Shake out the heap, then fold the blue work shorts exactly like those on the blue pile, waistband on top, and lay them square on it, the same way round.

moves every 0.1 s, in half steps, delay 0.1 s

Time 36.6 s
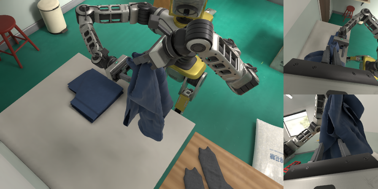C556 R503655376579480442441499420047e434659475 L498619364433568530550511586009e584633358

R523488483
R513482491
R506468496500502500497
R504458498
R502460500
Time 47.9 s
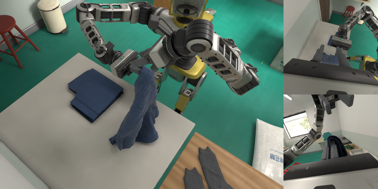C556 R509641369579481441440500420004e437651468 L498619364433568530550511586055e584633358

hold
L500500498
hold
hold
hold
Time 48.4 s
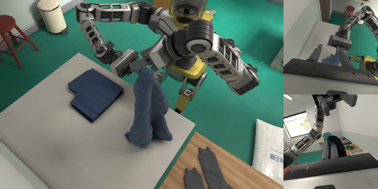C556 R509640370579481442440500420004e437651468 L499619364433568530550511586055e584633358

hold
hold
hold
R498500500504502504500
R496500502507504510500 L502500500
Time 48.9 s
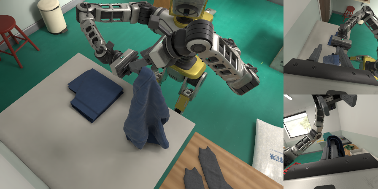C556 R509640370579481442440500420004e437651468 L498619364433568530550511586055e584633358

R492500503513506517500 L506502496
R488498505517508521500 L512502493500500500503
R484494505517510523500 L519502489
R482492507517512523500 L525502486500500500503
R478486507517514523500 L537504480
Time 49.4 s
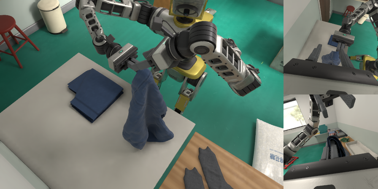C556 R506640371577501436436500423004e440636474 L501619362433568530550511586058e586634357

R475482508515516523500 L548504477500500500503
R473478510515516523500 L554502475
R471476510515514523500 L556502476
R469474510513514523500 L552504477502500500500
R469474510510514525500 L545506481504500504500
